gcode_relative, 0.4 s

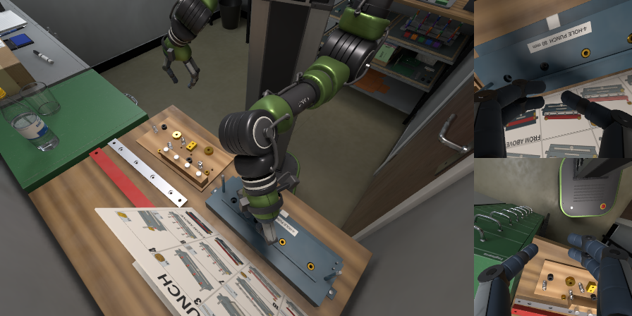R 147 -294 103, 0 0 -100, -5 100 0, 42, tips 0 -30 146, 12 29 147, -12 29 146. L 542 86 97, 1 0 -100, 73 68 1, 20, tips 0 19 130, 12 -18 131, -12 -18 131. Base. Camera 733 97 604, -55 -17 -82, -33 95 2

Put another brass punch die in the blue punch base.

T1 G91 G1 X0.0 Y-0.4 Z-0.1 A0.0 B0.0 C0.0 S42.1
T2 G91 G1 X-26.3 Y-87.9 Z21.7 A-0.1 B0.0 C-7.6 S19.6
